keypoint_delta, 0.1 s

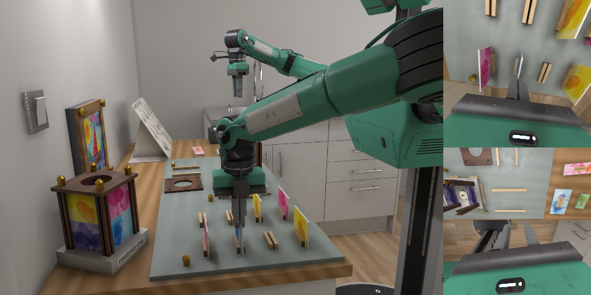R 60 114 1301, 1 100 -1, -30 1 95, 31. L 29 345 668, 0 100 0, 99 0 13, 2. Base. Camera 1225, -1 25 97, 100 3 0

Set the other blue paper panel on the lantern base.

R500500500 L500485502496500500505500501 B500500500
